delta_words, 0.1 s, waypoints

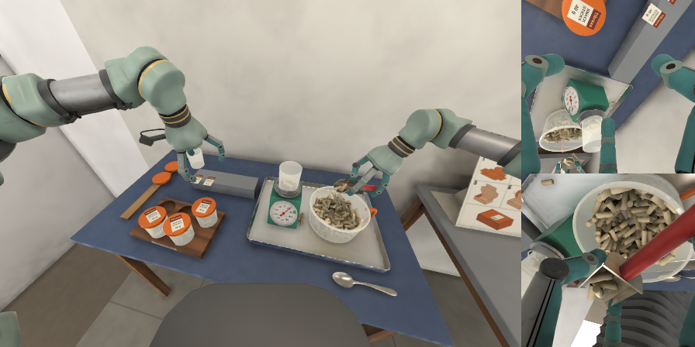R 315 401 425, -43 90 8, 24 20 -95, 89, tips 0 -11 147, 68 41 144, -54 42 145. L -171 299 405, 6 96 26, -71 -14 69, 97, tips 0 56 147, 49 -28 147, -49 -28 147. Base. Head 0 40. Camera 1368, 0 65 76, 100 0 0

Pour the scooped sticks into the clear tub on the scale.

R right 1 tipaway 0 close 14t500522486i498490502m505479502 L right 0 tipaway 0 open 1t500501500i501500500m500500500 B500500500 E500500
